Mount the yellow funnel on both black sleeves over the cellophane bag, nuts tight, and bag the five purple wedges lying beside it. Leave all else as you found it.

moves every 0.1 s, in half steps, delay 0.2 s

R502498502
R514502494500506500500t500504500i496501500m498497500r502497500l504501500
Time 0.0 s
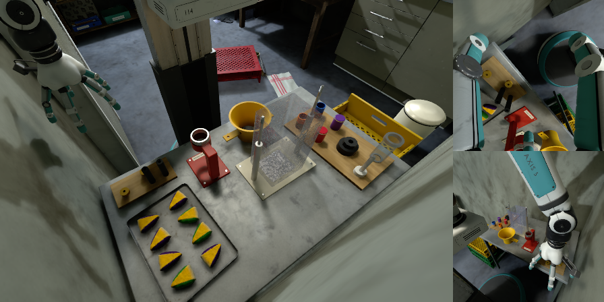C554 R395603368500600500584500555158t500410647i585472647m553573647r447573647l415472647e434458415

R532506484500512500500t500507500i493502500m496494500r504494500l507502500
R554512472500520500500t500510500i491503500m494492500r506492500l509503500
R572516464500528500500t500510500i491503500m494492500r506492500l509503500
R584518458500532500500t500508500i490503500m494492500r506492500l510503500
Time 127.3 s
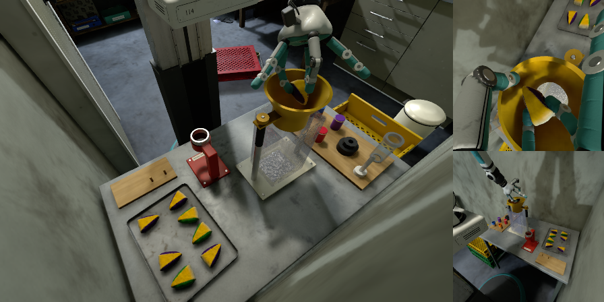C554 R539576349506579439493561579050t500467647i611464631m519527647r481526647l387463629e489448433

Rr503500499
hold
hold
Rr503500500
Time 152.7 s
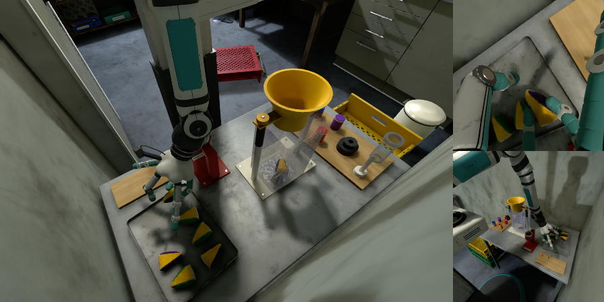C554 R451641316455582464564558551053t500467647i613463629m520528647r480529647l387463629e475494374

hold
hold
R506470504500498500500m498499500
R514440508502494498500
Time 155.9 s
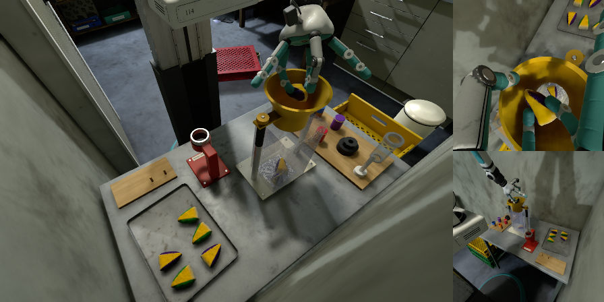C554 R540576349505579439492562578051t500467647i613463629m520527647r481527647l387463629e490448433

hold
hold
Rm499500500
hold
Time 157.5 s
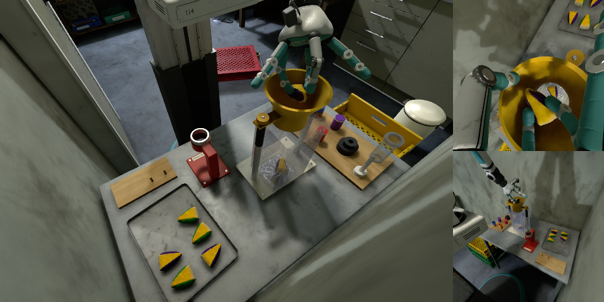C554 R540576349506579439492562578050t500467647i613463629m520527647r481526646l387463629e490448432

hold
Rr501501500
hold
hold
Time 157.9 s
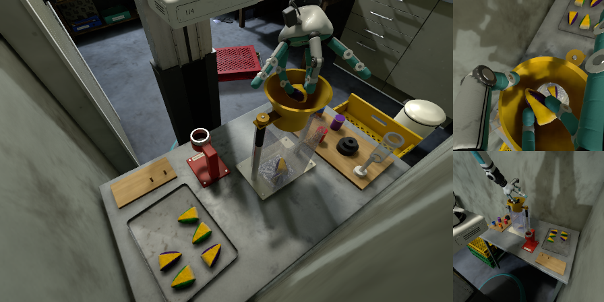C554 R540576349506579439492562578050t500467647i613463629m520527647r481526647l387463629e490448432

Rm498499500
hold
Rm498500499
Rm498500499
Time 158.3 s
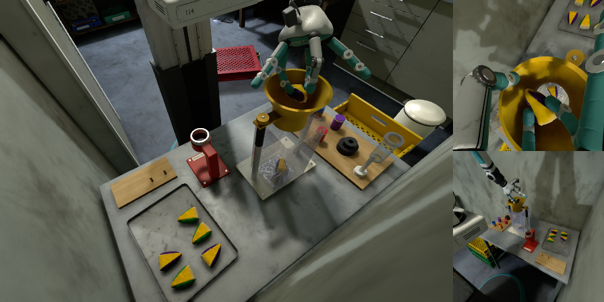C554 R540576349506579439492562578051t500467647i613463629m520527647r481527647l387463629e490448432

hold
Rr501499499
hold
hold
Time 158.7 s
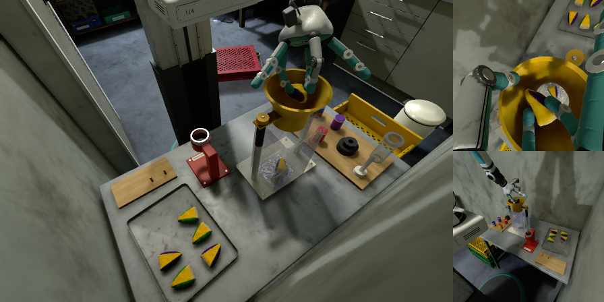C554 R540576349506579439492562578050t500467647i613463629m519527646r480527647l387463629e490448432

hold
Rr501500500
Rt500498500m500502500r500502500
R496496500t500495500m503505500r497505500
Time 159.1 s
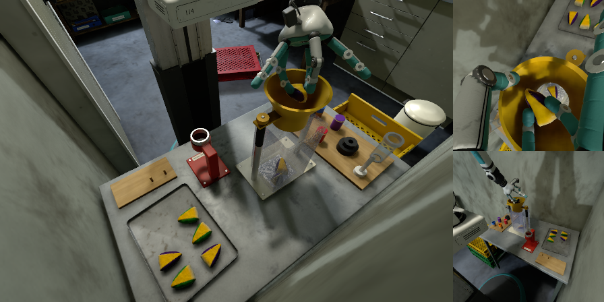C554 R540576349506579439492562578050t500467647i613463629m519527646r480527646l387463629e490448432

Rt500492500m506509499r495509500
Rt500490500m508511499r492512500
Rt500489500m507510500
Rt500489500m507508501r494508500
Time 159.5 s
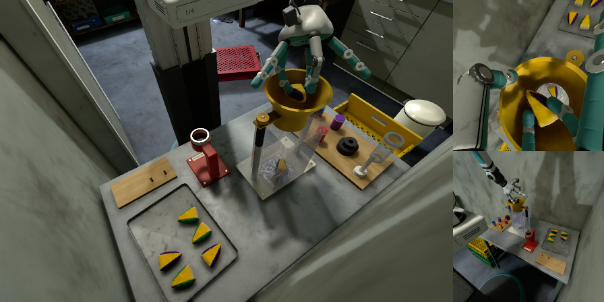C554 R540576349506579439492562578060t500462647i613463629m522531646r478531646l387463629e490448433

Rt500489500m506508501r494507500
Rt500489500m507508500r493508500
R496494502t500489500m507509500r493509500
R496480506t500489500m507509500r493509500
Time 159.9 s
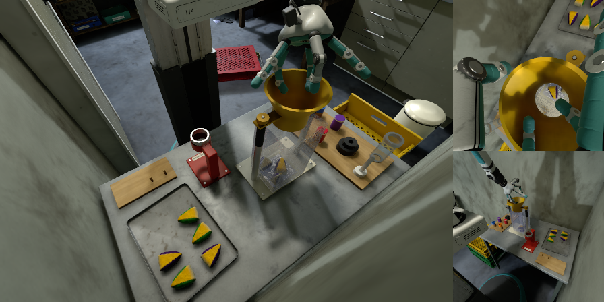C554 R540576349506579439492562578088t500448647i613463629m530542647r470542646l387463629e490448433

R492462508500504498500t500491500m506508500r494508500
R482452498500510496500
R470450482500518492500
R452458458502526490500
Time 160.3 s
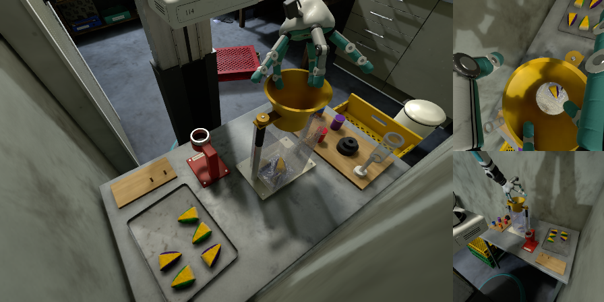C554 R539572350506579438494562578115t500434647i613463629m538553647r462553647l387463629e487446435

R436468440502534488500
R428486428502538486500
R424506428504538486500
R426522430502534488500
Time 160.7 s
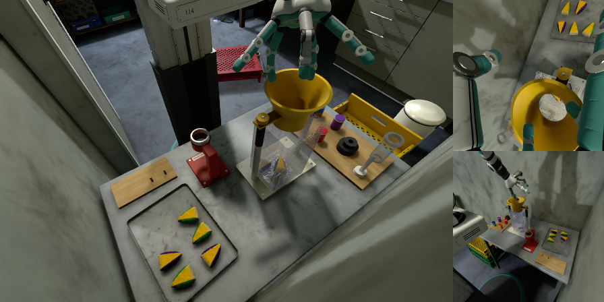C554 R530563342500579439513561578120t500432647i613463629m540555647r460555647l387463629e481445438

R428534432502530492500
R430546438502526498500
R432556442502520502500
R434560446502516506500
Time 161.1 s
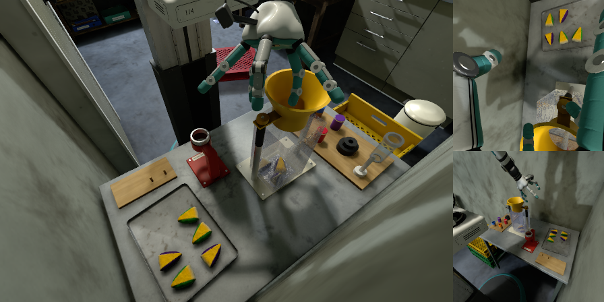C554 R514567326492581442538556573120t500432647i613463629m540555647r460555647l387463629e482447428

R436562448502514508500
R436562448502514508500
R436564448500512506500
R436564448500512506500
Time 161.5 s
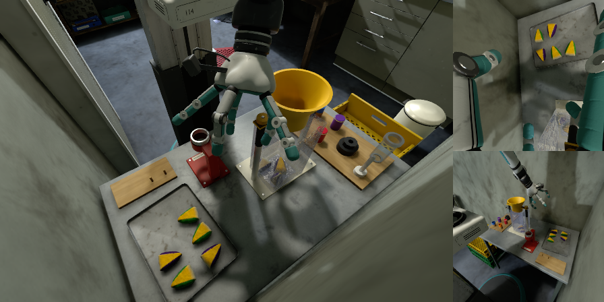C554 R500581314481582446546556569120t500432647i613463629m540555647r460555647l387463629e485455412

R438564450500512508500
R438564450500512508500
R438564450498512508500
R436564450498512508500
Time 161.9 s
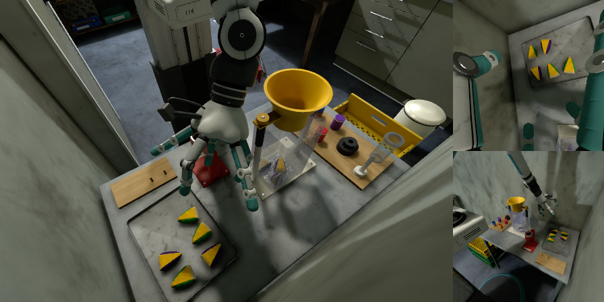C554 R486595302472581449549558565120t500432647i613463629m540555647r460555647l387463629e485466397

R438564450498514506500
R438564450496512506500
R438566450496512508500
R440566452496512508500
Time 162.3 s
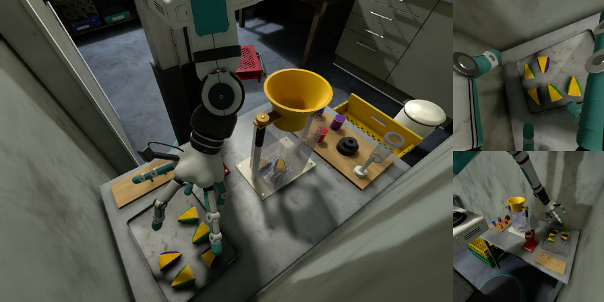C554 R472610291463580452552561560120t500432647i613463629m540555647r460555647l387463629e482480383

R442568454496512506500
R446572458496510506500
R454574464496508506500
R472566476
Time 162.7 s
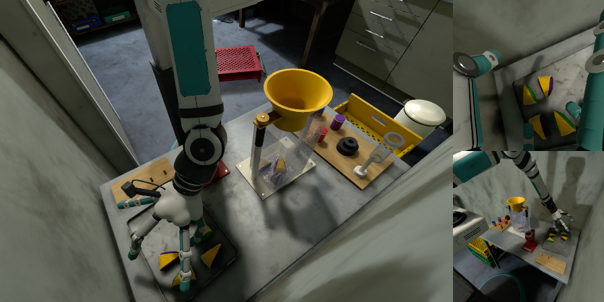C554 R459625280455576454554564554120t500432647i613463629m540555647r460555647l387463629e478498373

R486554490
R496528498
R500508502
hold
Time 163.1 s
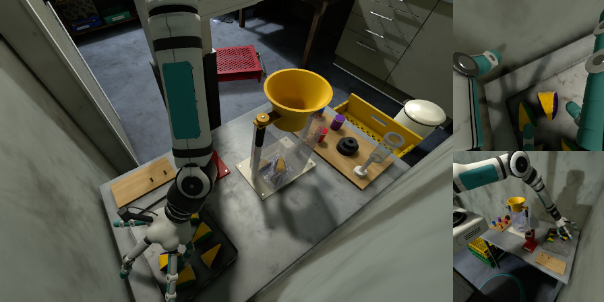C554 R451639274451575455555567551120t500432647i613463629m540555647r460555647l387463629e476514368

hold
R500510500t500505500m498498500r502497500
R496522500t500509500m496495500r504494500
R494530502t500511500m494492500r506492500
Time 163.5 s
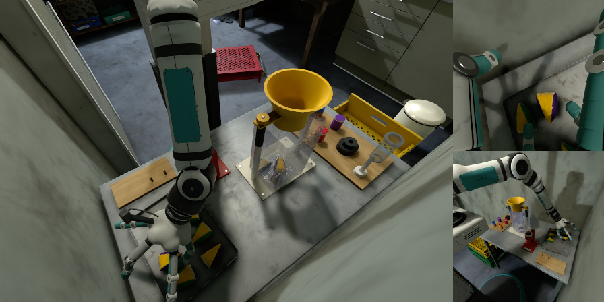C554 R451641274451574455554567551120t500432647i613463629m540555647r460555647l387463629e476516368

R496530500t500508500m493491500r507491500
R496530500t500505500m493491500r507491500
R496530500t500503500m493491500r507491500
R496530500t500505500m493490500r507491500
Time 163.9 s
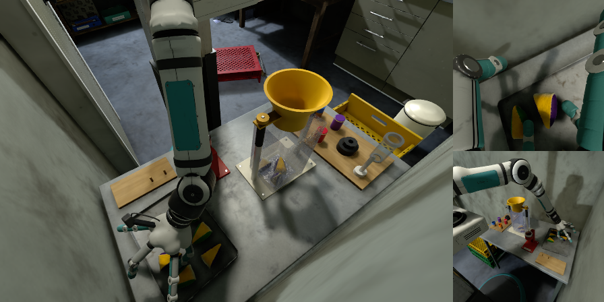C554 R451648274451575455554567551098t500444647i613463629m534547647r467546647l387463629e475523367

R498526500t500508500m493490500r507490500
R498514500t500510500m493490500r507490500
Rt500511500m493491500r507490500
R498500502t500511500m496496500r503496500
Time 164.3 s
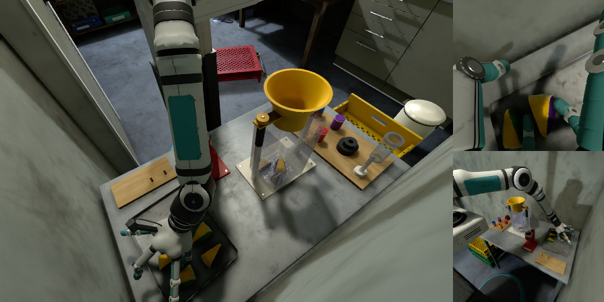C554 R450654273451575455554567551078t500449647i613463629m527537647r474536647l387463629e475528366

Rm496496500r504496500
R500500502t500506500
R500500502t500503499m497498499r503498499
Rt500506498i498501501m495495498r505496498l503501503
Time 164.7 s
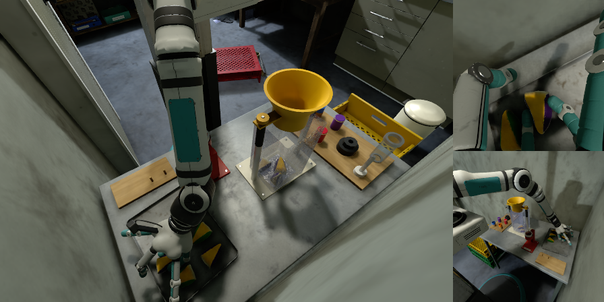C554 R450655273451575455554567551058t500462647i613463629m522529647r477529647l387463629e475529366

R500500502t500502499i500501500m497499499r502499499l500500501
R500500502t500504499i499500501m496497499r504497499l501500501
R500500502t500505498i495501504m495495498r505496498l504501504
Rt500506498m494495498r506495498l507502506
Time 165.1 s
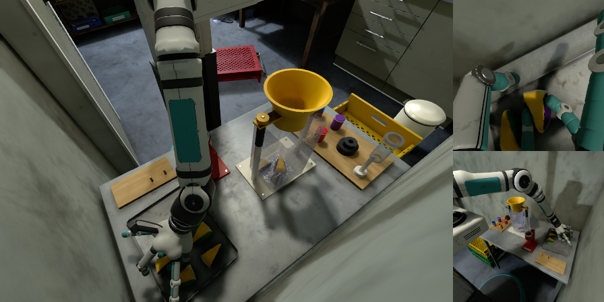C554 R450655273451575455554567551050t500468646i611464630m521526647r479526646l388464630e475530366

Rt500497502i502499498m499502501r501503501l497499497
Rm500504501
Ri505499496m500505500r500505501
R500490502
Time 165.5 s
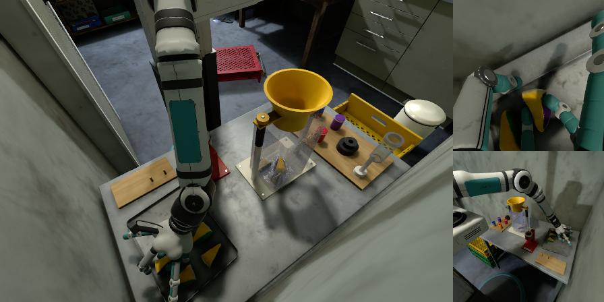C554 R450655273451575455554567551044t500472645i608465633m520524646r481524646l392465634e475530366

R500478504m497503500
R500462502
R500448502m497500500r502501500
R500438502m497499499r503500500
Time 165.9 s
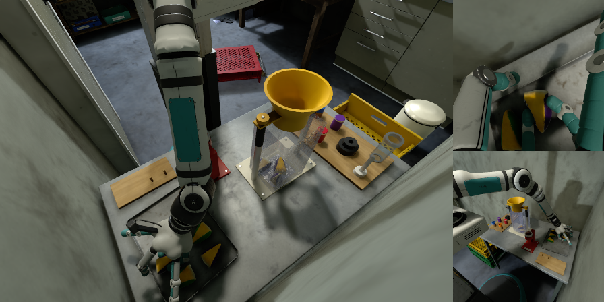C554 R450654273451574455554567551053t500467647i613463629m521529647r479528647l387463629e475528366

R500436502m497498499
R500458502m497498499r503499499
R498484504m497497499r503498499
hold
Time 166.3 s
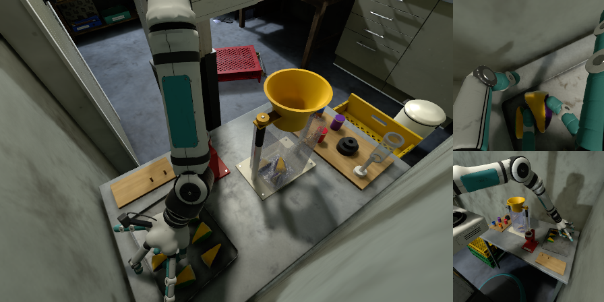C554 R450642273451574454554567551053t500467647i613463629m520529647r479529647l387463629e475517367

Rm496497499r503498499
hold
Rr503498499
hold
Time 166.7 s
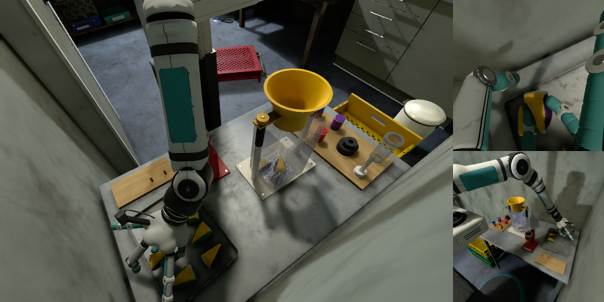C554 R450640273451575455554567551051t500467647i613463629m520527647r480528647l387463629e475515368

Rm497499499r504498499
hold
R502488502
R508464508500498500500
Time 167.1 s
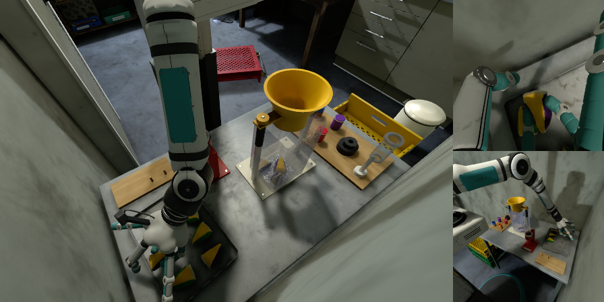C554 R450640273451574455554567551050t500467647i613463629m519526647r480527647l387463629e475515368

R518440518502494500500
R534426534504488500500
R548424546506484500500m498500499
R558426552508482500500
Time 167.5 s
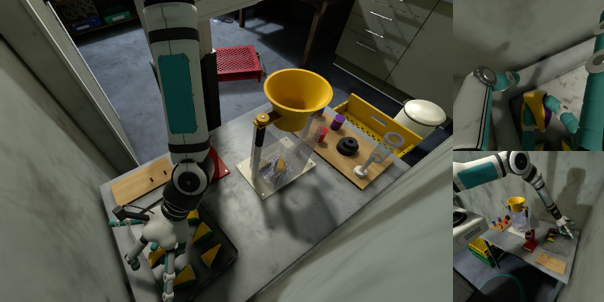C554 R452633275452575454553566552049t500467647i613463629m519526647r481527647l387463629e475508369

R560430556508480498500
R560432558506480498500
R560434560506480500500
R562434560506480500500
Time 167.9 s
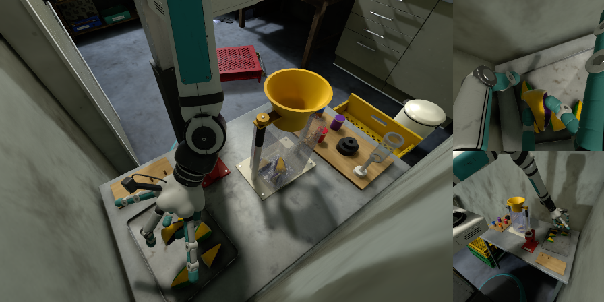C554 R464618285459577451546564562050t500467647i613463629m520527646r481526647l387463629e479489378

R562434558506478498500m497500500
R560436558506478498500
R560436560504480500500r503500499
R562436560502480500500
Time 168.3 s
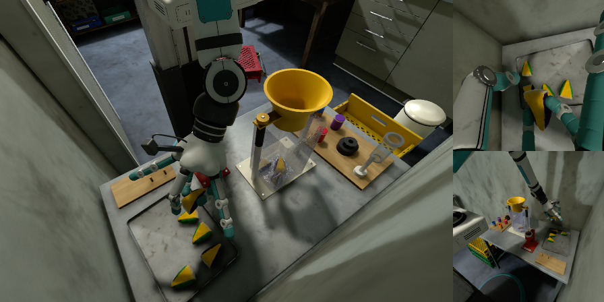C554 R477603297467579448535561571050t500467647i613463629m520527646r481526647l387463629e483472390

R560436558502478498500
R560436558502478498500
R560436560500480498500
R560436560500480498500m497499499
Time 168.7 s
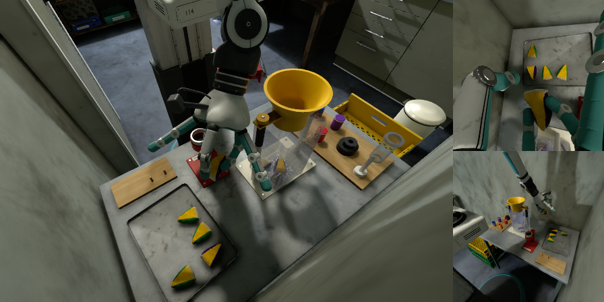C554 R491590310476580445524560577050t500467647i613463629m520527647r481527646l387463629e485460404

R560438560500480498500
R560440560498480498500r502500500
R562442560498480498500
R566448562498482498500
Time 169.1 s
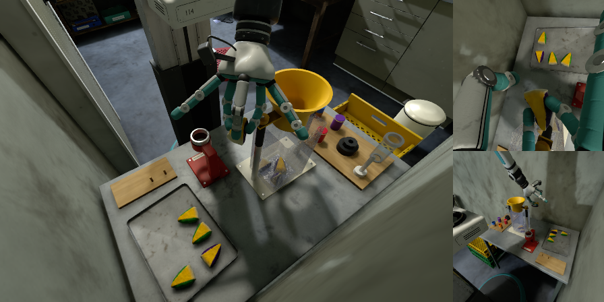C554 R505576323485580442512560579050t500467647i613463629m520527647r481527646l387463629e484450421

R568458564498484496500m497499499
R572476566498484496500
R574492566500484496500
R572508560500486496500
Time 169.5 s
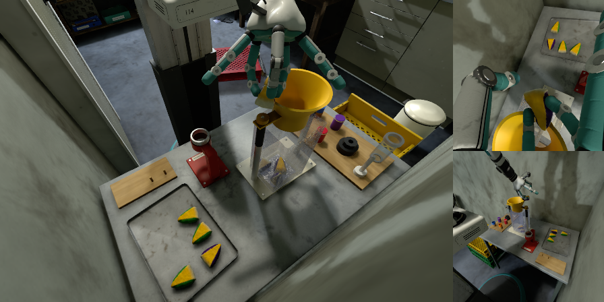C554 R520565336495579439502562579050t500467647i613463629m520527646r480527647l387463629e481445435

R562520550500486496500
R544532532502488498500
R524540512m497499500r503499499
R510544496
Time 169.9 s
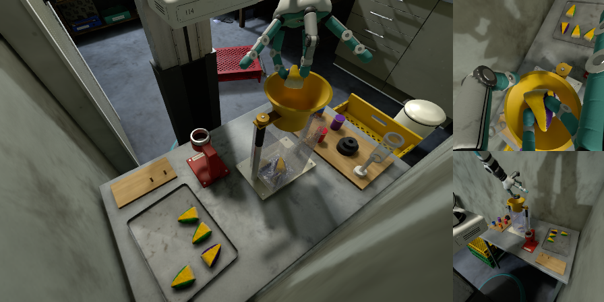C554 R537567350504578438494562578050t500467647i613463629m519527646r480527647l387463629e484445438

R500540490500498498500
R496522494
Rr502499499
R496496502500500500500m498500499
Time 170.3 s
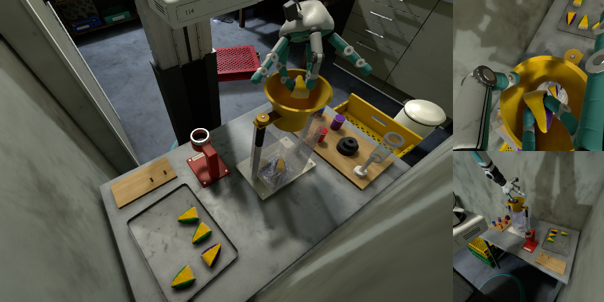C554 R540575350505579439493562578050t500467647i613463629m519526647r481527647l387463629e489447433

hold
R498498500
hold
Rm498500500
